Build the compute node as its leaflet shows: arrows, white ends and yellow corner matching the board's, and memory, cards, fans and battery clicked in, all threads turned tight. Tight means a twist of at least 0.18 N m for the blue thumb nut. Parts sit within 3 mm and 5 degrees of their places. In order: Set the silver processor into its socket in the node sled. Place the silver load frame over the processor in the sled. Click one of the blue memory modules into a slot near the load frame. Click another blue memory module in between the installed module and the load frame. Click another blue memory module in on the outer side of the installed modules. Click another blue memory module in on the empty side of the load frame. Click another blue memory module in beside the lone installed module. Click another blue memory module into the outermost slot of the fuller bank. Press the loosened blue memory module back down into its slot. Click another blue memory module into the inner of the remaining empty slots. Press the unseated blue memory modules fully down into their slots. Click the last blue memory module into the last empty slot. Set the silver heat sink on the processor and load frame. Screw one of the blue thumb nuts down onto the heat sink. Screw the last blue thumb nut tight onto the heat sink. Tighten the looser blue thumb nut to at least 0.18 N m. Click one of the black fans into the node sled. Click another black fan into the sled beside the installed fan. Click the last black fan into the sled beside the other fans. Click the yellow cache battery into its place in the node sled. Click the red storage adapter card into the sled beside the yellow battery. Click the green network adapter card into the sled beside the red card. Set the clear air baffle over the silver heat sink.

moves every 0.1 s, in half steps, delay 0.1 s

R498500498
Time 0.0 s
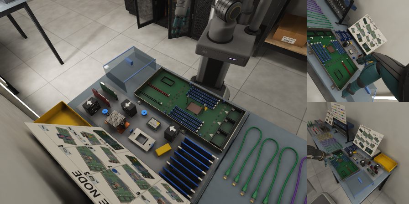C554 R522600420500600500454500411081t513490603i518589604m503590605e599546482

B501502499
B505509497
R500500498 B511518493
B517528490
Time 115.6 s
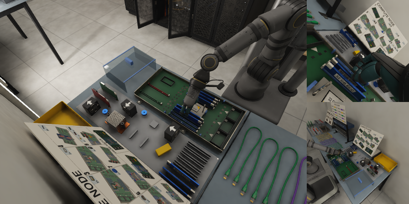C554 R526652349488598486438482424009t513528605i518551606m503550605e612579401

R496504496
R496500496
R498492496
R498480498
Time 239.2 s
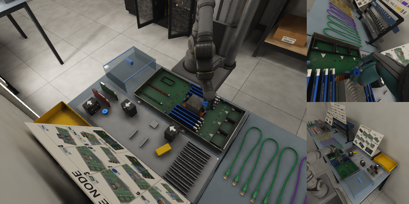C554 R545646356500600501502501400017t513525604i518553605m504555605e550579456

R498502498500606502500
R498502498500614502500
R496502498500620504500
R496502498500608502500
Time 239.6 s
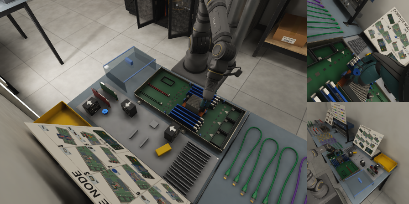C554 R545646355501600501441501419017t513525604i518554605m504555605e553579455

R496502498500570502500
R496502500500532502500
hold
hold
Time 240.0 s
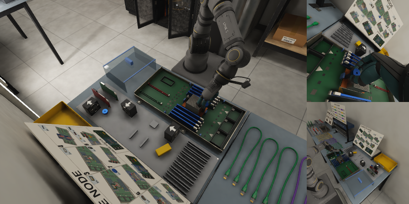C554 R545646355500600500414500449017t513524604i518553605m504555605e554579446

hold
Rt501509498i500495499m500496499
Rt500502500i500499500m500499500
Rt500499500i500501500m500501500
Rt500499500i500502500m500502500
Rt500499500i500502500m500502500
Rt500498500i500503500m500503500
Rt500493500i500507500m500506500
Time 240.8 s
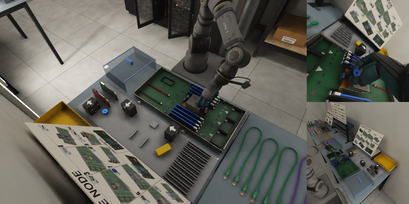C554 R545646355499600501414500449022t513522604i518556605m503557605e554579445

Rt500493500m500506500
Rt500495500i500505500
hold
R496500498
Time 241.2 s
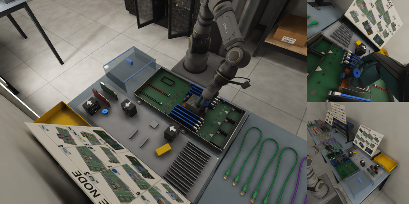C554 R544646355499600501414500449035t513516604i518563605m503563605e554579445

R486500498
R481500492500500498500
R484500480
R488500469
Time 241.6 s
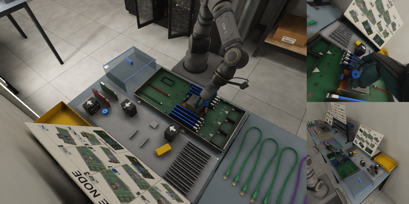C554 R543646354500600501414500449037t513514604i518563605m503563605e554579445

R484500468
R475500475t501505500
R462500486t501507500
R458500499t499509500
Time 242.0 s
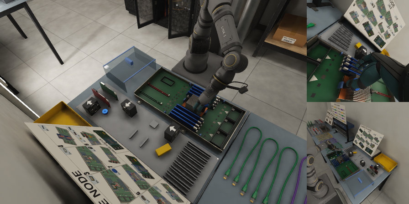C554 R540646349500600501414501449041t515509605i518563605m503563605e553580441

R461500514t496509499
R473500529
R494500537t492502499
R512500537
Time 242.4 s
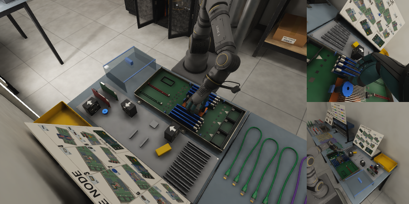C554 R535646350500600501414501449030t516520604i518563605m503563605e553580442

R523500528t495496501
R530502515t497493501
R532500498t499492501
R528502485t502492501
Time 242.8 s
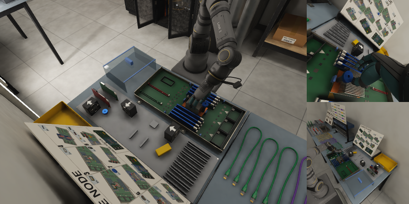C554 R538646355500600500414500449030t508521604i518563605m503563605e553579447

R521500473t504493501
R510500467t508495501
R496500466t511500501
R481500474t511505501
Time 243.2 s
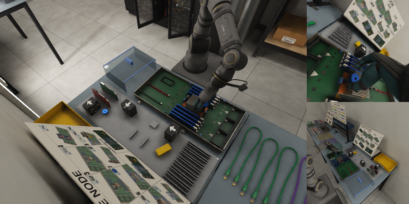C554 R542646351500600501414500449044t507507604i518563605m503563605e554580443

R466500484t508509500
R460500499t504511500
R463500514t500511499
R475498527t496509499
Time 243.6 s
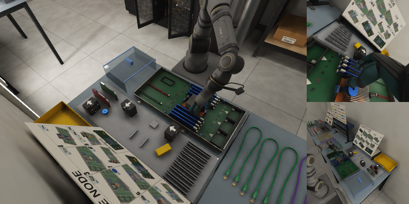C554 R537646349500600501414500449039t521512605i518563605m503563605e553580440

R492500537t494505500
R508500537t492501500
R524502530t492496501
R532502516t493492501
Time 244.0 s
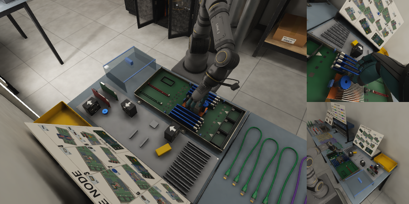C554 R535646354500600500414500449025t516526603i518563605m503563605e553579445

R534502500t496488502
R530502484t499487501
R523500471t503488501
R510500467t507492501
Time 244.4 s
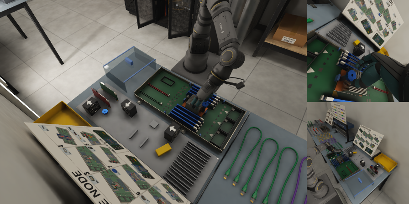C554 R540646354500600501414500449036t504514604i518563605m503563605e554579446

R494500468t510498501
R479500474t509504501
R466500484t507508500
R460500499t504510500
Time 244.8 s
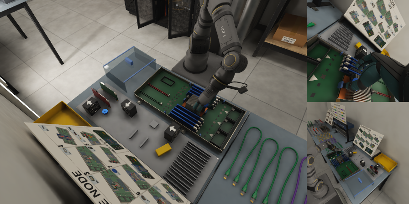C554 R540646349500600501414501449046t514505605i518563605m503563605e553580441

R463500514t500512500
R475500527t496511500
R490500537t494508500
R508502537t492502500
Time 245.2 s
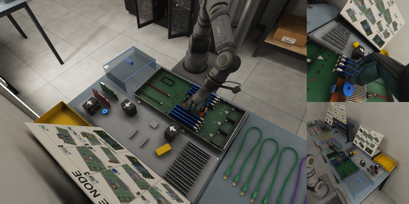C554 R535646351500600500414500449031t522520604i518563605m503563605e553580442

R524502530t490497500
R532502516t491492500
R538502502t494487501
R538502496t498486501
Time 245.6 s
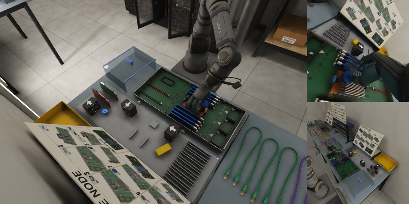C554 R538646355500600501414500449026t509525603i518563605m503563605e553579446

R534500498t502487501
R525498503t506491501
R513498505t505498501
Rt504503500
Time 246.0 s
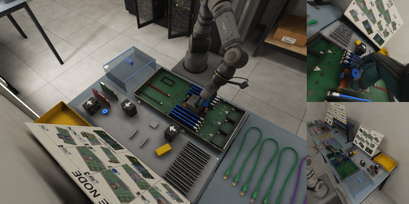C554 R544646355500600501414500449040t510510604i518563605m503563605e554579446

Rt502505500
hold
hold
R489500495
R483500490
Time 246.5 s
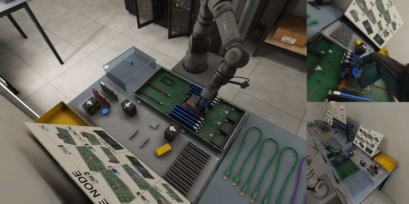C554 R544646355500600501414500449036t512515604i518563605m503563605e554579446

R483502478
R488500469
R486500467
R478500470t502505500
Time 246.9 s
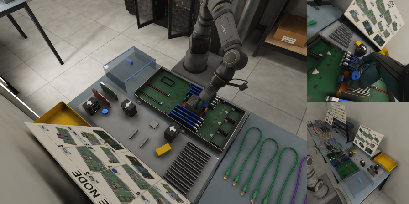C554 R542647352500600501414501449040t511510604i518563605m503563605e554580443

R466500482t502508500
R459502495t501509500
R461500511t498510500
R468500524t495508499
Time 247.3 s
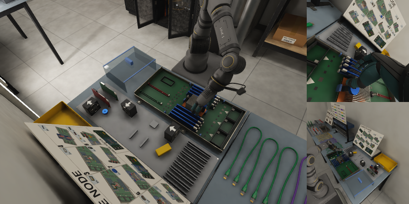C554 R538647348500600501414501449038t517512605i518563605m503563605e553580440

R486500536t493504499
R504502538
R520500530t495497500
R528500519t497495501
